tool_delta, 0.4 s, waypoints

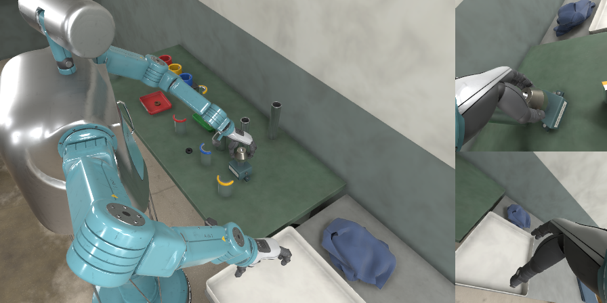R 99 839 423, 0 100 0, 94 0 35, 96, tips 15 -12 123, 21 106 124, 4 106 125. L 75 1024 979, 1 100 0, -99 1 -11, 47, tips 14 -14 124, 24 -76 125, 6 -75 125. Base. Camera 1974, 1 72 70, 100 -2 0

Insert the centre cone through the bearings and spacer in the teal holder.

R500501500 L500502511500500500485t503465490i499518496m500517495 B500500500
